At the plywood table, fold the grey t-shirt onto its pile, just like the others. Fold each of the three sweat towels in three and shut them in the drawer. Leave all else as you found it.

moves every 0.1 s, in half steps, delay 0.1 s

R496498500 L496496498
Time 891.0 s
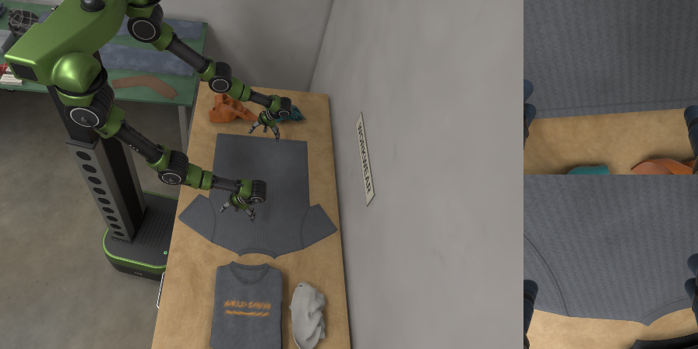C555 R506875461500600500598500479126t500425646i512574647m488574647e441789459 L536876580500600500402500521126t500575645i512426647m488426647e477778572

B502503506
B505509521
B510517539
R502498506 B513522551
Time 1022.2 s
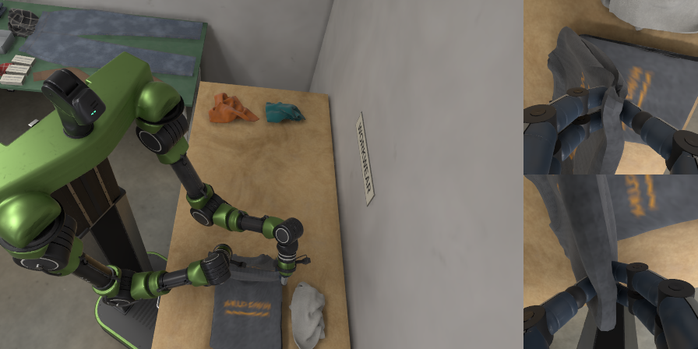C555 R492827379500600507480507402004t500484645i512504646m488505648e411812354 L545827376500600507507507400003t500513644i512491646m488493647e475807428

R503530469 L501528470496500500500
R505538462496498500500 L502536461
R505542457496498500500 L502542456496500500500
R506546455495498498500 L502546454496498500500
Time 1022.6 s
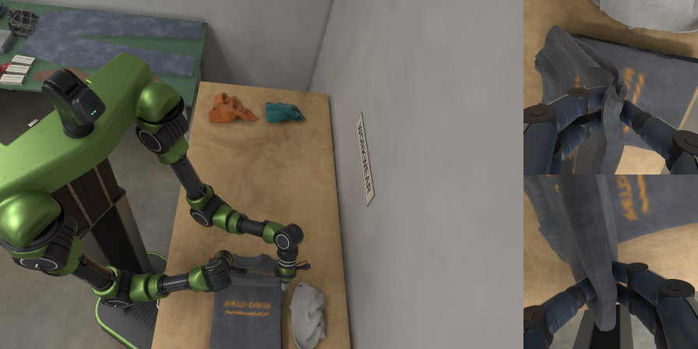C555 R493832374500600506481506402004t500484645i512504646m488505648e410812353 L546832371500600505507505400003t500513644i512491646m488493647e475807427

R505546453496500500500 L504548454494498500500
R505548453494500500500 L502548454
R504548454494500500500 L502548454494500500500
R502548454 L502548454493500498500
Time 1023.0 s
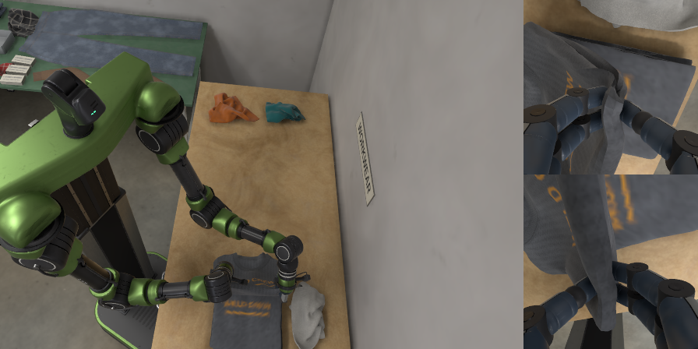C555 R494840366500600503481503402004t500484645i512504646m488505648e409813351 L547840364500600503508503400003t500513644i512491646m488493646e475806425

R499548453496498500500 L502548454
R499548453496498500500 L500548455495500498500
R499550453493500498500 L498548456496500500500
R500550455 L498548456494500500500
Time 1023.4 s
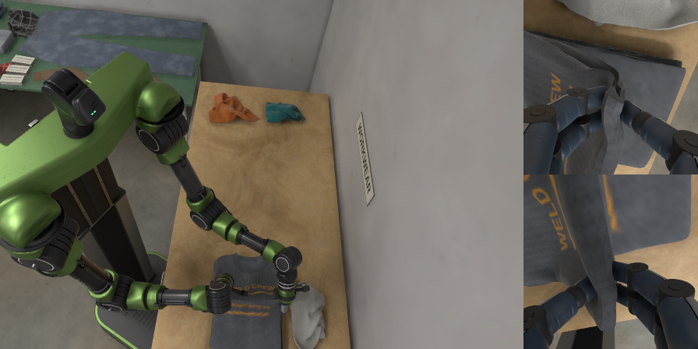C555 R494848359500600501482501402004t500484645i512504646m488505648e408813350 L547848356500600500508500400003t500513644i512491646m488493646e476805423

R498550456493500498500 L498548456494500500500
R498550456 L498548456493500498500
R499550458494500500500 L499548458493500498500
R499550458 L499550458
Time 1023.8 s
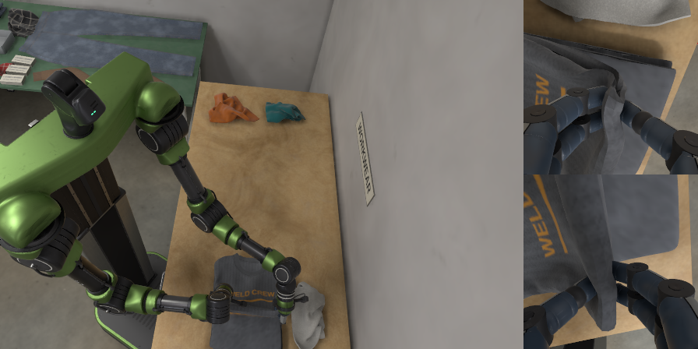C555 R495856351500600498481498402004t500484645i512504646m488505648e407813349 L548856349500600498507498400003t500513644i512491646m488493646e477804420

R499550458494500500500 L499550458494500500500
R499548458 L498548460
R498544462496500500500 L499544464494500500500
R497534471496500500500 L498534473
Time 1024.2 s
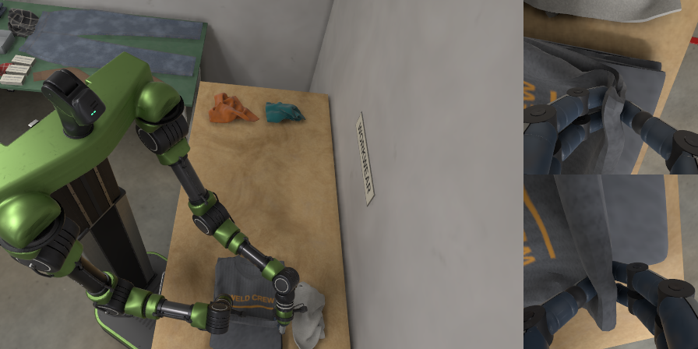C555 R495865344500600495481495402004t500484645i512504646m488505648e407813348 L548865342499600495507495400003t500513644i512491646m488493646e479802417

R497524480 L498522479
hold
R497506497 L497504497
hold
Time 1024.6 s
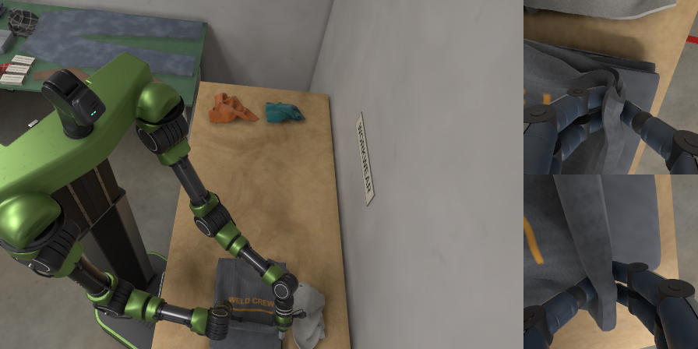C555 R495869341500600493481493402004t500484645i512504646m488505648e407813347 L548869339499600494507494400003t500513644i512491646m488493646e481800414

L498498501497498499500
hold
hold
hold
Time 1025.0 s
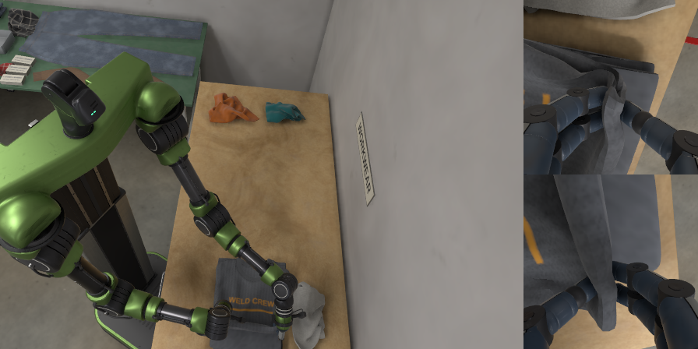C555 R495869341500600493481493402004t500484645i512504646m488505648e407813347 L548869339500600493508493401003t500513644i512491646m488493646e480800415

hold
hold
R501498502
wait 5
R495500493 L495502493
R492504486 L492504486502500499500
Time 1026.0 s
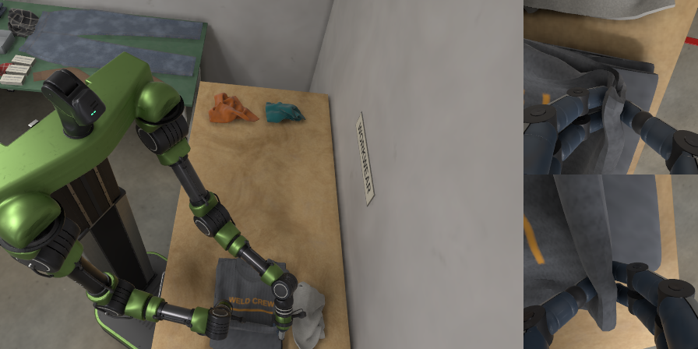C555 R495869341500600493481493402004t500484645i512504646m488505648e407813347 L548869339500600493508493401003t500513644i512491646m488493646e480801415

R489510476502500499500 L488508479
R488514470504500499500 L485512473504500500500
R488516468506500500500 L485516472506500500500
R488518470506500500500 L486518469508500499500
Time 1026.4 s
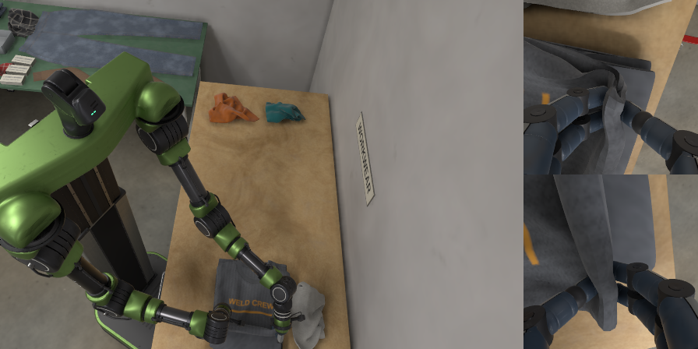C555 R494870338500600494481494402004t500484645i512504646m488505648e407813346 L546870336500600494508494400003t500513644i512491646m488493646e481799413

R489520472508500499500 L487520473508500499500
R493522475508500499500 L490520474508500499500
R493524477511500500500 L490524480511500500500
R495524481513500499500 L493524481511500500500
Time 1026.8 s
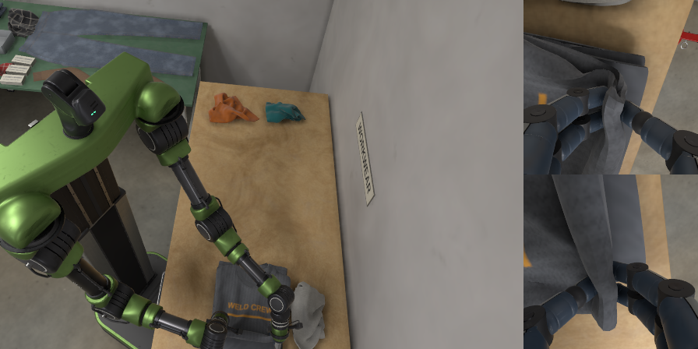C555 R492873333500600499481499402004t500484645i512504646m488505648e407813345 L545874331500600499508499400003t500513644i512491646m488493646e482796407

R496524484513500499500 L492522486511500500500
R498520490511500500500 L494518490510500498500
R498512494 L496510495
hold
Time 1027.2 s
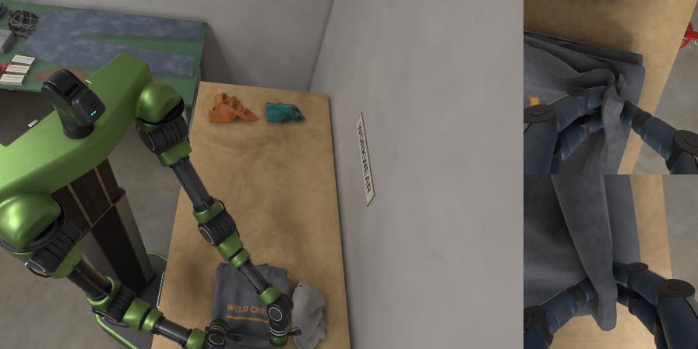C555 R492878330500600506481506402004t500484645i512504646m488505648e409812342 L544878328500600505508505400003t500513644i512491646m488493647e486790401

hold
L497498503500500500500
hold
hold
